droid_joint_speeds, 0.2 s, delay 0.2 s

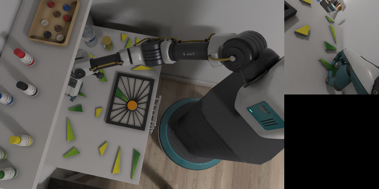R joints 26 42 53 68 -58 -66, 499 -557 2, 13 -13 -98, 87 48 5, 8, tips 18 30 107, 18 62 108, 6 44 67, -10 40 60, -20 39 54. Torso joints 438. Base. Camera 402 -142 1038, -14 -20 -97, -80 60 -1

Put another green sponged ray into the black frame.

[-0.51, 0.24, 0.90, 0.27, -0.19, 0.17, 1.00, 0.000, 0.000, 0.000, 0.000, 0.000, 0.000, 0.000, 0.000, -0.005, 0.000, 0.000, 0.000, 0.000, 0.005, -0.005, 0.000, 0.000, 0.000, 0.00]
